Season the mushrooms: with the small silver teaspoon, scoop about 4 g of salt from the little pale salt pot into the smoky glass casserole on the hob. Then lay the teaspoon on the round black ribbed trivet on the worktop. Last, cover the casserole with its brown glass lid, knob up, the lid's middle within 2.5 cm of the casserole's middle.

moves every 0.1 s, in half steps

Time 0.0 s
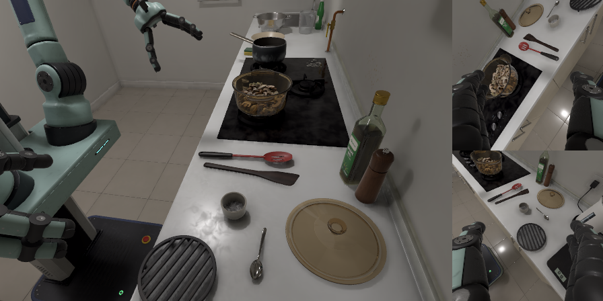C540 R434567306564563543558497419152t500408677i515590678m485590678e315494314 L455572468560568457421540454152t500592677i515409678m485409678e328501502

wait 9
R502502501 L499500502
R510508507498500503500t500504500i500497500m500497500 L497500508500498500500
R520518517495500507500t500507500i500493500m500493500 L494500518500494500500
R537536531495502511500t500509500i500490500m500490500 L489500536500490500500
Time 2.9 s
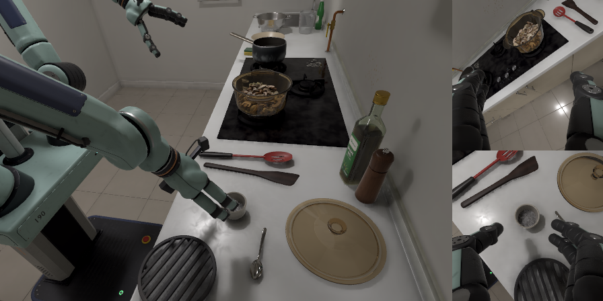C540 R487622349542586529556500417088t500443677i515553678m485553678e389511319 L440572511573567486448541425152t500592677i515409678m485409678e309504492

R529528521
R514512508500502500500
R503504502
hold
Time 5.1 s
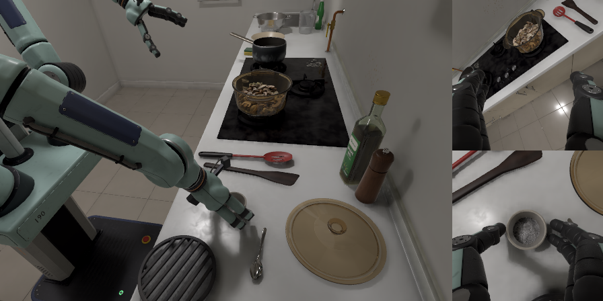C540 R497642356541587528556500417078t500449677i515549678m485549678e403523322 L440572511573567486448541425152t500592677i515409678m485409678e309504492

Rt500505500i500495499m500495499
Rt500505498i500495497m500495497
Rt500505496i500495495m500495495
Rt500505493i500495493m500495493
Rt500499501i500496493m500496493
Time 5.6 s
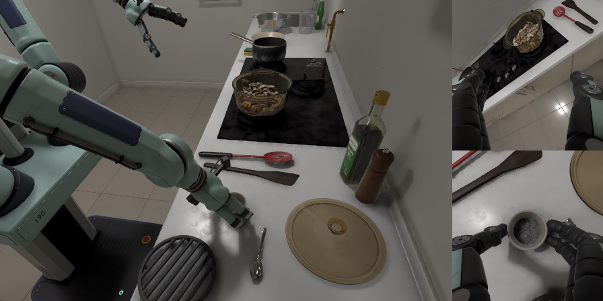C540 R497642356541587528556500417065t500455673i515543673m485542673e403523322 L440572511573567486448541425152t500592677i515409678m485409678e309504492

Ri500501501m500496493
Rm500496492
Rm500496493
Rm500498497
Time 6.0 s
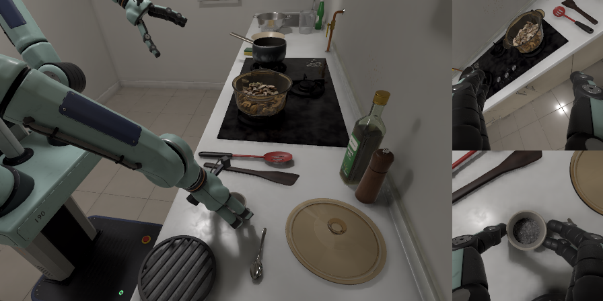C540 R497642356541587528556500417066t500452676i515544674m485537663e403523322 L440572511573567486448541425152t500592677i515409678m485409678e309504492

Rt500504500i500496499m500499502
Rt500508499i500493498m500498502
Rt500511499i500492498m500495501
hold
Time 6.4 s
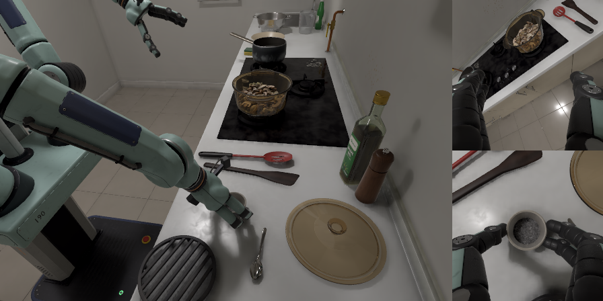C540 R497642356541587528556500417062t500454676i515542673m485537664e403523322 L440572511573567486448541425152t500592677i515409678m485409678e309504492

R500494500m500495499
R500488500
R500480500507500500500
R501474498516500502500
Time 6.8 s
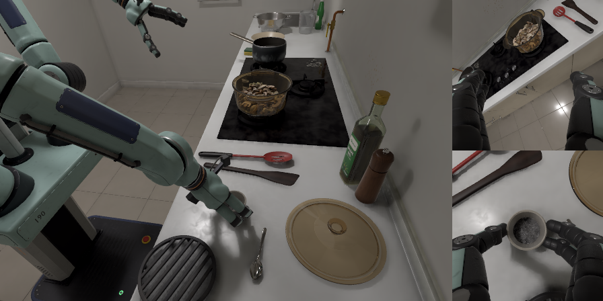C540 R497641356541587528556501417062t500455676i515542673m485536664e402522321 L440572511573567486448541425152t500592677i515409678m485409678e309504492

R500476493526500501500
R500478493533500502500e489530419
R500482493540500502500e490542414
R501482496542498503500e491552413
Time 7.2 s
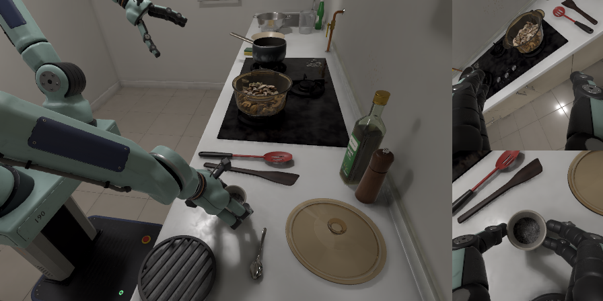C540 R497635355540579547555520419062t500455676i515542673m485536664e399528307 L440572511573567486448541425152t500592677i515409678m485409678e309504492

R501484496542498503500
R502482494542500500500
R501482496542500500500
R501480496542500503500
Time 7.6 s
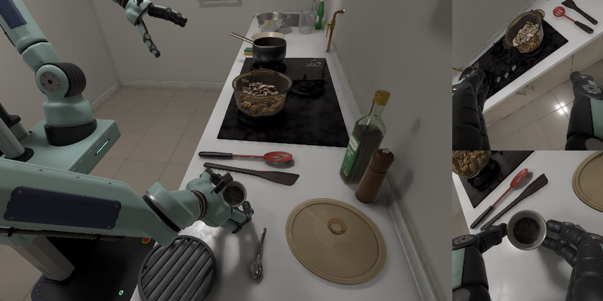C540 R497631355539563568555543429061t500455676i515542673m485536664e398539291 L440572511573567486448541425152t500592677i515409678m485409678e309504492

R501480496542500503500m500494498
R501478496543500501500
R500478497543500501500
R500478497540500502500
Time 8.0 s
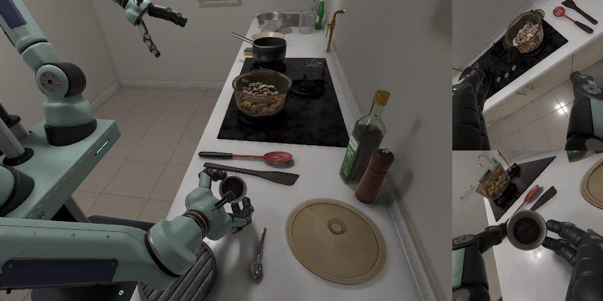C540 R497626355538541583554563444061t500455676i515542673m485536664e396552281 L440572511573567486448541425152t500592677i515409678m485409678e309504492

R500478497540500502500
R500478500542500503500 L500500500
R500478500542500503500
R500480500540500502500
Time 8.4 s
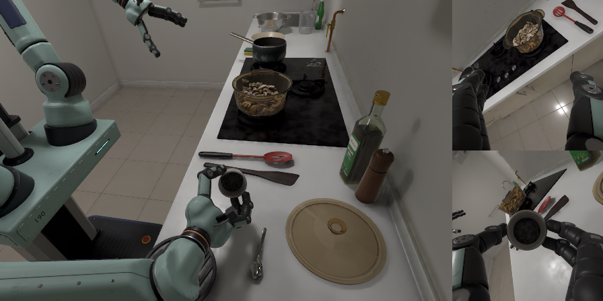C540 R497622355537520591552576462061t500455676i515542673m485536664e396565274 L440572511573567486448541425152t500592677i515409678m485409678e309504492

R498480499539500501500
R500482500536500501500
R500486500528500503500
R500490500519500501500
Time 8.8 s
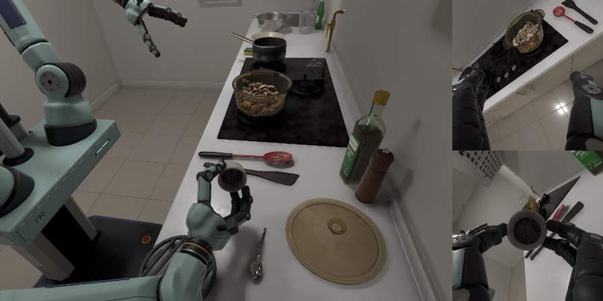C540 R497617354537495593551585485061t500455676i515542673m485536664e396577272 L440572510573567486448541425152t500592677i515409678m485409678e309504491

R500494500510500500500
R500498500
Ri500495500m500494498
hold
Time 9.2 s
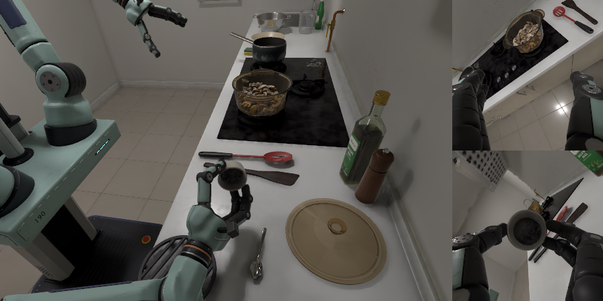C540 R497616354537491593551585488061t500455676i515542673m485536664e396579271 L440572510573567486448541425152t500592677i515409678m485409678e309504491

hold
hold
hold
hold
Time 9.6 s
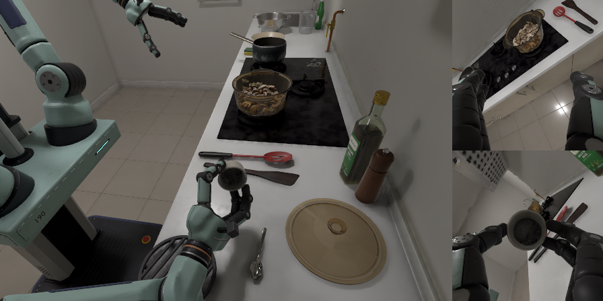C540 R497616354537491593551585488061t500455676i515542673m485536664e396579271 L440572511573567486448541425152t500592677i515409678m485409678e309504491

hold
hold
hold
hold
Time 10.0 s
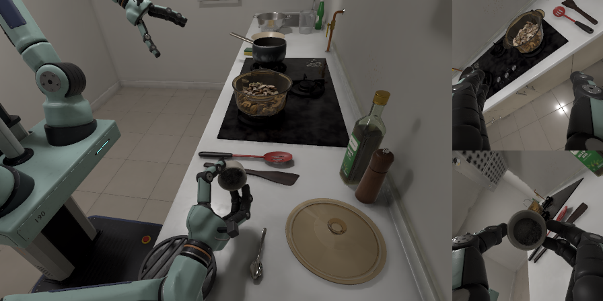C540 R497616354537491593551585488061t500455676i515542673m485536664e396579271 L440572511573567486448541425152t500592677i515409678m485409678e309504491

hold
R499502502496500499500
R497506500488500499500
R496510502478500499500
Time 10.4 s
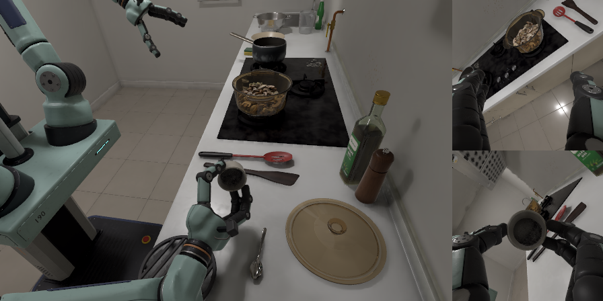C540 R497617354537494593551585485061t500455676i515542673m485536664e396577271 L440572510573567486448541425152t500592677i515409678m485409678e309504491

R495514504471500499500
R495518504465500497500
R493520503462500498500
R493520503462500498500
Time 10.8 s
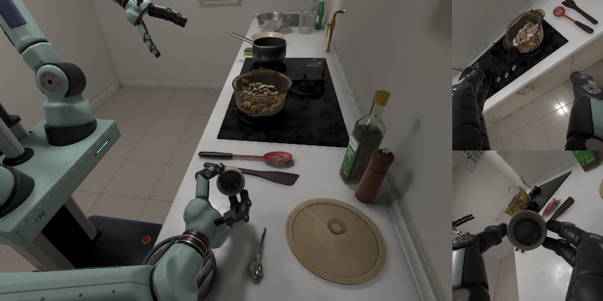C540 R496621355537515592553578466061t500455676i515542673m485536664e395566274 L440572510573567486448541425152t500592677i515409678m485409678e309504491

R493518503462500498500
R493520503460500498500
R495520504460500498500
R494520505461500497500
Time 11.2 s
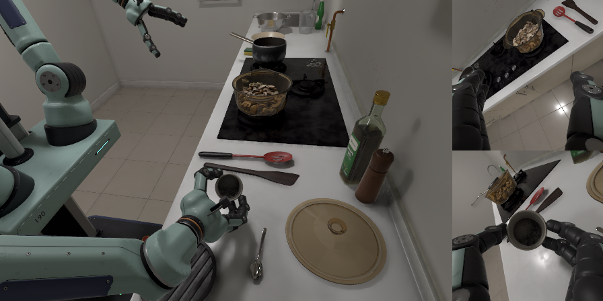C540 R494626356538539584554565446061t500455676i515542673m485536664e395552279 L440572511573567486448541425152t500592677i515409678m485409678e309504491

R494518505462500498500
R492518504461500499500
R494518505460500498500
R497516505460500498500
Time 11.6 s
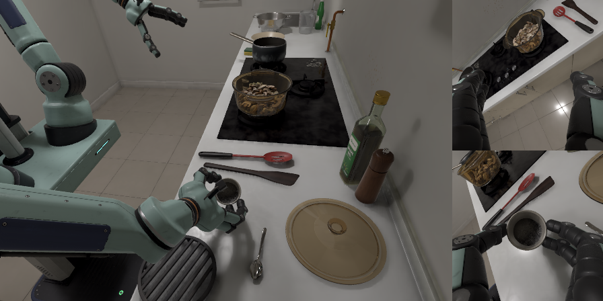C540 R493631356539559571555547431061t500455676i515542673m485536664e395539288 L440572511573567486448541425152t500592677i515409678m485409678e309504491

R499516504460500498500
R499514504462500498500
R498514506462500498500
R498514506460500498500
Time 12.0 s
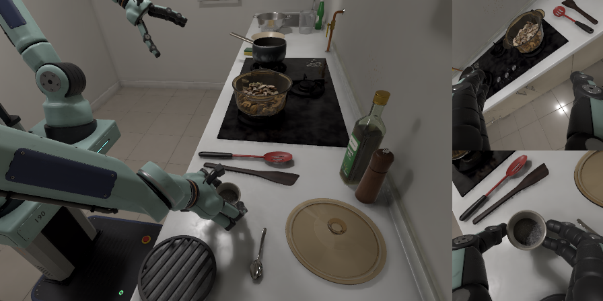C540 R493635357540575552556525421061t500455676i515542673m485536664e397528302 L440572511573567486448541425152t500592677i515409678m485409678e309504491

R501512506460500498500e511452591
R498516506464500499500e510464586
R500518503471500499500e511474581
R499520502481500499500e511486560
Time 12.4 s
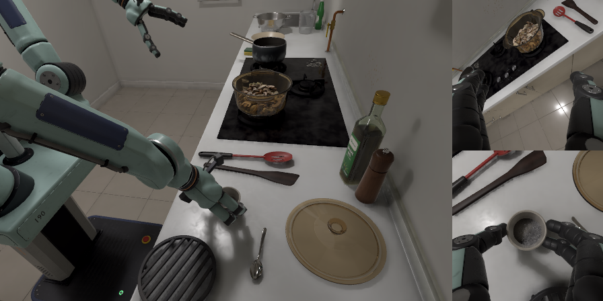C540 R493638357541585533556505417061t500455676i515542673m485536664e399521319 L440573510573567486448541425152t500592677i515409678m485409678e309504491

R499518502488500499500e510496534
R497518500
R500512500
hold
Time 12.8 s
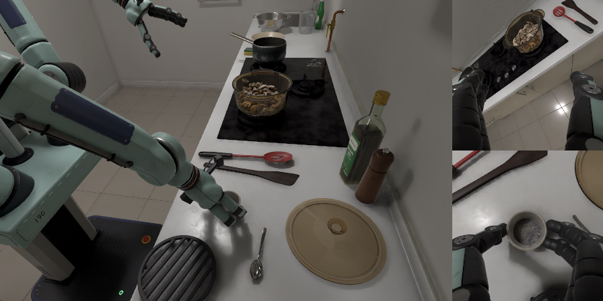C540 R493642357541587528556500417061t500455676i515542673m485536664e401521323 L440572510573567486448541425152t500592677i515409678m485409678e309504492

hold
hold
hold
hold
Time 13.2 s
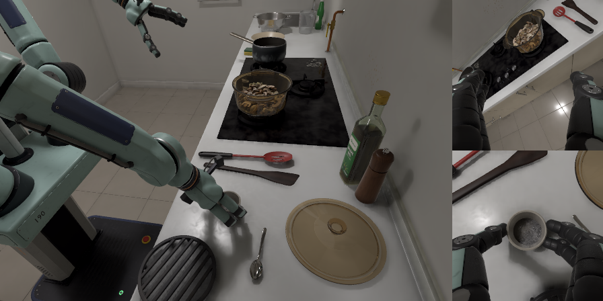C540 R493642357541587528556500417061t500455676i515542673m485536664e401521323 L440572511573567486448541425152t500592677i515409678m485409678e309504492

Rt500504499i500497500m500497499
Rt500499500i500499500m500499500
Ri500501501m500501501
Ri500501502m500501502
Rt500499500i500501503m500501503
Ri500501503m500501503
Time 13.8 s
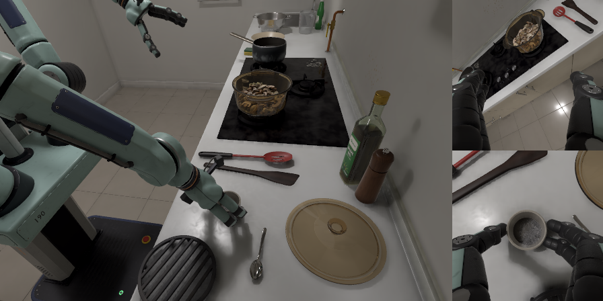C540 R493642357541587528556500417065t500453676i515543675m485538665e401521323 L440572511573567486448541425152t500592677i515409678m485409678e309504492

Rt500495500i500505503m500505509
Rt500491500i500508502m500511511
Ri500508501m500509507
R500502500t500496500m500509504
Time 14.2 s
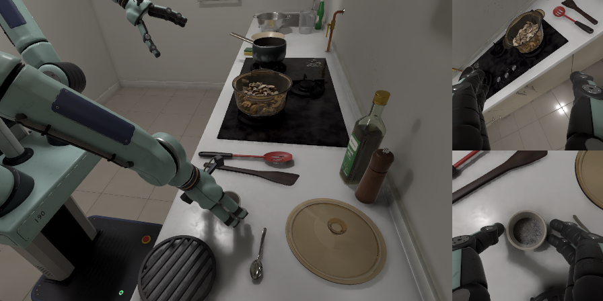C540 R493642357541587528556500417083t500444676i515552678m485548677e401521323 L440572511573567486448541425152t500592677i515409678m485409678e309504492

Rt500500501
R500500500t500501500
R498492499t500501500
R495480497
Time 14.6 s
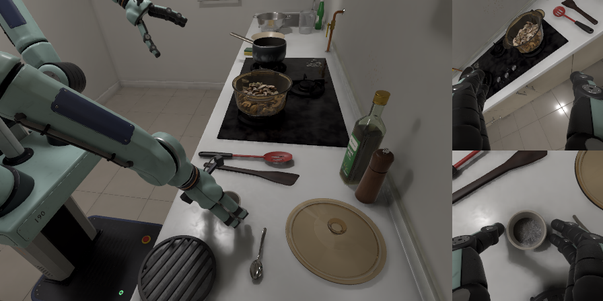C540 R493641357541587528556500417085t500445677i515553678m485553678e401521323 L440572511573567486448541425152t500592677i515409678m485409678e309504492

R489462492
R484442488
R482438487
R484452491
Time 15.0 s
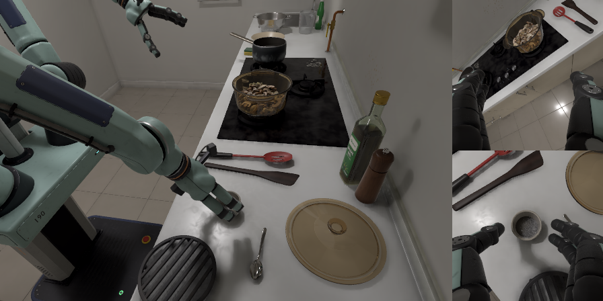C540 R489630355542586528556500417085t500445677i515553678m485553678e394514323 L440572511573567486448541425152t500592677i515409678m485409678e309504492

R491474496
R498488499
hold
hold
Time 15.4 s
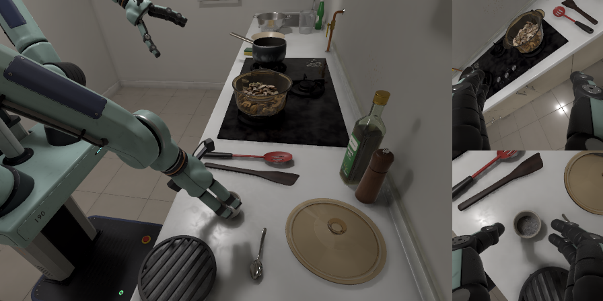C540 R489628354541587528556500417085t500445677i515553678m485553678e391512323 L440572511573567486448541425152t500592677i515409678m485409678e309504492

hold
R503502495497498500500t500502500i500498500m500498500
R510502490493494500500t500505500i500495500m500495500
R519502484487486501500t500509497i500492496m500492496
R527502480483480503500t500510492i500490491m500490491
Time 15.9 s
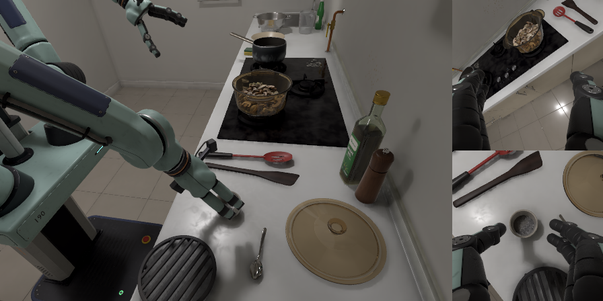C540 R491628352540588526560496420075t500450676i515548677m485548677e393513324 L440572511573567486448541425152t500592677i515409678m485409678e309504492

R533504474479476505500t500511488i500489487m500489487
R535504471478474504500t500510485i500490486m500490486
R537504472476474503500t500510490i500490491m500490491
R535504471476474503500i500491496m500491496
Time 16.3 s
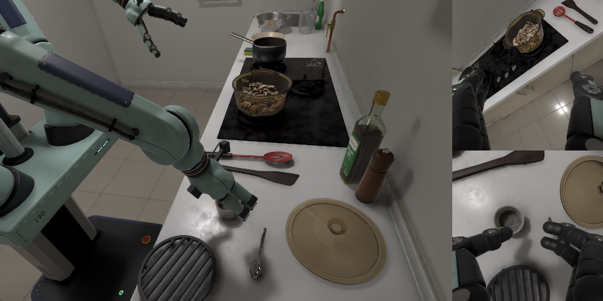C540 R498629347533592519574487434046t500465660i515533661m485533661e399518328 L440572510573567486448541425152t500592677i515409678m485409678e309504492

R537504472476474503500t500504499i500490499m500490499
R535504471476476503500t500503499i500494499m500494499
R535504471476476503500t500504500i500494500m500494500
R534504473476474503500t500506500i500495500m500495500
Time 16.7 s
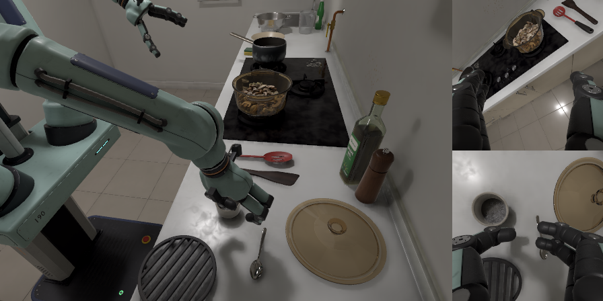C540 R504630341529595510584480449033t500469658i515525660m485525660e406524331 L440572511573567486448541425152t500592677i515409678m485409678e309504491

R533504474476476503500
R531504478479478502500t500504500
R522502483484484501500t500503500
R514502488490490500500t500503500
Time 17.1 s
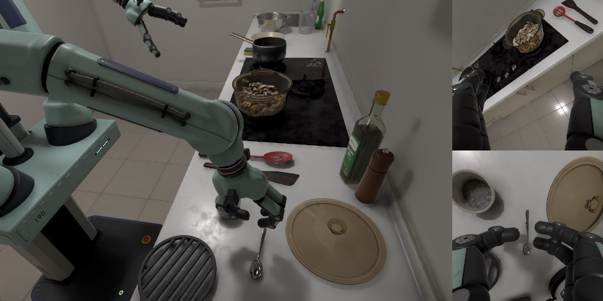C540 R511631336526597499592475469023t500475659i515521660m485521660e411529335 L440572511573567486448541425152t500592677i515409678m485409678e309504491

R507500493t500500499i500498499m500498499
Rt500501500i500500499m500500499
Rt500501500i500501500m500501500
Ri500501501m500501501
hold
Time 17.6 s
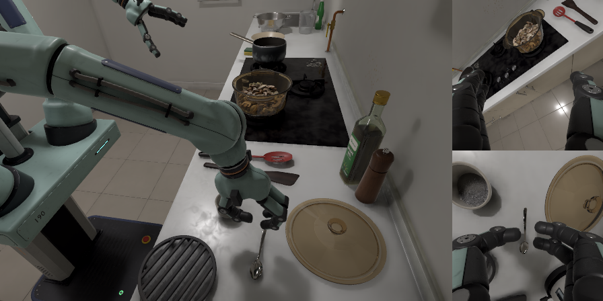C540 R512631335526596498592474471021t500477658i515521660m485521660e411530335 L440572511573567486448541425152t500592677i515409678m485409678e309504492

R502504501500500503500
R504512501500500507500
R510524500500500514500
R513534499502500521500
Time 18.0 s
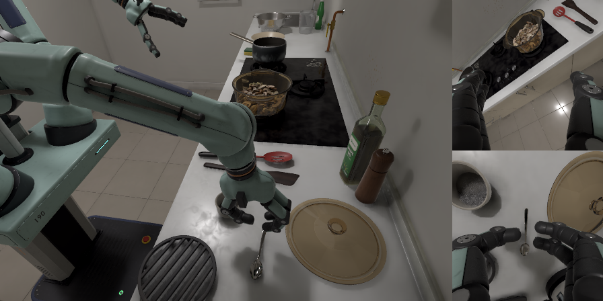C540 R513634335519598498594481471021t500477658i515521660m485521661e415535336 L440572511573567486448541425152t500592677i515409678m485409678e309504492

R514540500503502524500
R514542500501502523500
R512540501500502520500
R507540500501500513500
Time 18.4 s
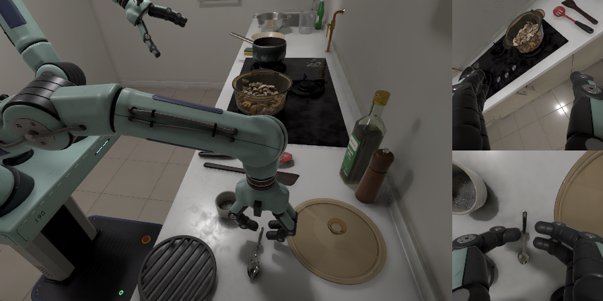C540 R515642335504600499595496470021t500478658i515521660m485521661e425555339 L440572511573567486448541425152t500592677i515409678m485409678e309504492

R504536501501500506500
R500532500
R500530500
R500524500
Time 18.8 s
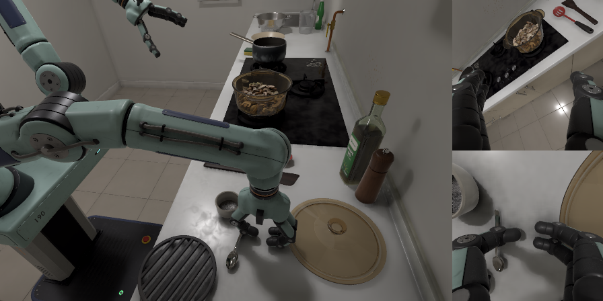C540 R516649335502600499595498470021t500478658i515521660m485521661e427562339 L440572511573567486448541425152t500592677i515409678m485409678e309504492

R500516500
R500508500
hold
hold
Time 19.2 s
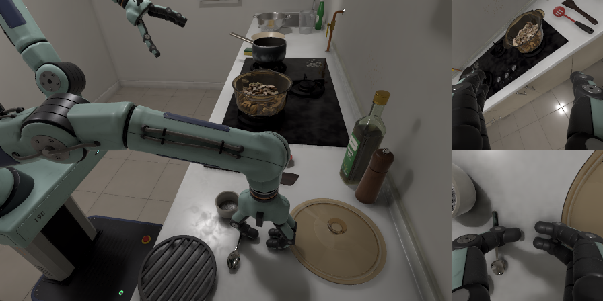C540 R515650335502600499595498470020t500478658i515521660m485521660e427563339 L440572511573567486448541425152t500592677i515409678m485409678e309504492

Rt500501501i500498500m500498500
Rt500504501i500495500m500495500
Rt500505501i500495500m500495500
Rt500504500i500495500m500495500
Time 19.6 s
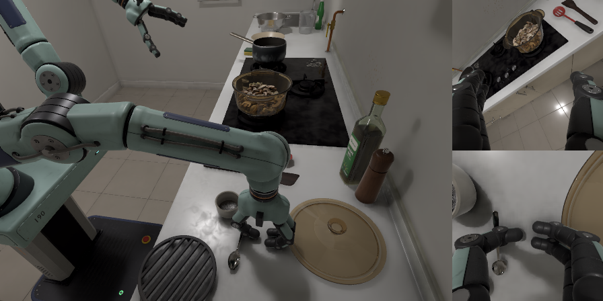C540 R515650335502600499595498470012t500482659i515516660m485516660e427563339 L440572511573567486448541425152t500592677i515409678m485409678e309504492

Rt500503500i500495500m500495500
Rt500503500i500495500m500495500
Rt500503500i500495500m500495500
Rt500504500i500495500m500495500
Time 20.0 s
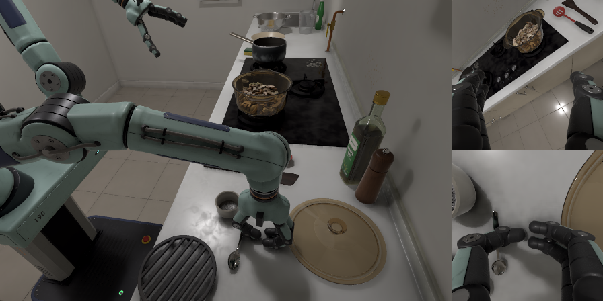C540 R516650335502600499595498470003t500485658i515510660m485510660e427563339 L440572511573567486448541425152t500592677i515409678m485409678e309504492

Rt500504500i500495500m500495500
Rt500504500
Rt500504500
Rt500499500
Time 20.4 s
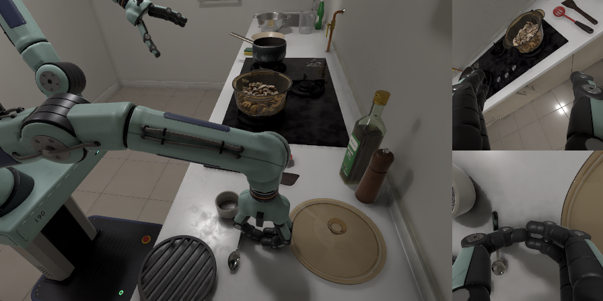C540 R516650335502600499595497470000t500490658i515506660m485506660e427563339 L440572511573567486448541425152t500592677i515409678m485409678e309504492

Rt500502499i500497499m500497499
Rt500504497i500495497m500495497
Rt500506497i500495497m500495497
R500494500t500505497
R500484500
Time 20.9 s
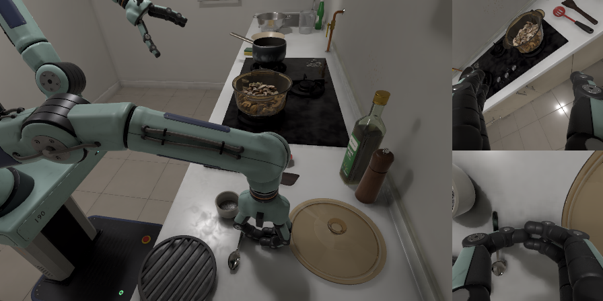C540 R516650335502600499595498470000t500492657i515504659m485504659e427563339 L440572511573567486448541425152t500592677i515409678m485409678e309504492

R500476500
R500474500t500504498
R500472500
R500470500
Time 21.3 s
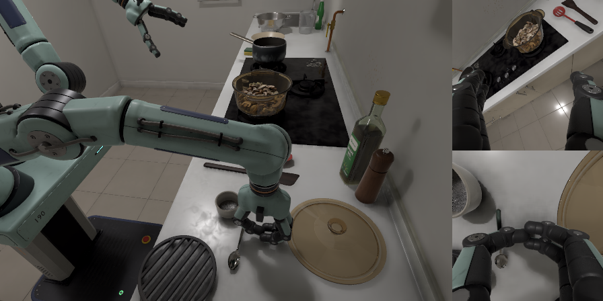C540 R516645335502600499595497470000t500492657i515504659m485504659e426560339 L440572511573567486448541425152t500592677i515409678m485409678e309504492

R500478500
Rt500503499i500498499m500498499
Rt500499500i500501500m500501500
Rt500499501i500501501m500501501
